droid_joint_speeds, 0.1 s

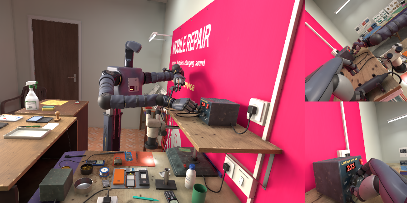R joints 67 42 -69 93 -8 -47 124, 752 -178 411, 77 44 -46, 64 -55 54, 9, tips 14 30 124, 15 63 126, 6 44 63, -10 42 56, -22 42 51. L joints 103 53 -82 123 80 -50 32, 490 59 469, 23 -25 -94, -63 70 -34, 46, tips 15 -16 124, 24 -77 126, 6 -77 125, -10 -40 66, -21 -39 59. Torso joints 761. Base. Camera 1062 -1046 630, -56 80 -21, 80 59 9

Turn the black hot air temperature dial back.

[-0.30, 0.00, 0.16, -0.12, -1.10, 0.44, 0.33, 1.00, 0.000, 0.000, 0.000, 0.000, 0.000, 0.000, 0.000, 0.000, 0.000, 0.000, 0.000, 0.000, 0.000, 0.000, 0.000, 0.00, 0.00, 0.00, 0.00, 0.00, 0.00, 0.00, 0.52, 0.000, 0.000, 0.000, 0.000, 0.000, 0.000, 0.000, 0.000, 0.000, 0.000, 0.000, 0.000, 0.000, 0.000, 0.000, 0.000, 0.000, 0.000, 0.00]
